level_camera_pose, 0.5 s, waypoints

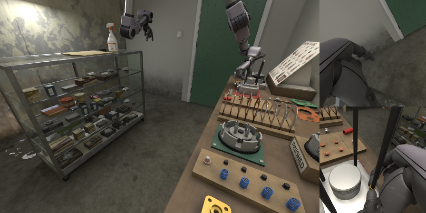R 605 265 923, 11 90 -42, -99 5 -15, 0, tips 16 33 109, 21 52 110, 5 44 66, -12 42 59, -27 39 54. L -102 22 1477, 0 100 0, -35 0 -94, 71, tips 15 12 123, 26 -104 124, 5 -44 75, -11 -40 66, -27 -38 60. Base. Camera 1143, 0 46 89, 100 -1 0
R651566481511590458401505485000t500500500i500500500m500500500r500500500l500500500 L474506619500600500465500406071t500500500i500500500m500500500r500500500l500500500 B500500500

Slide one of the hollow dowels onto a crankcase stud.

R651569481512590458401506484000t500503500i500496498m500500501l500500499 L474506619500600500465500406072
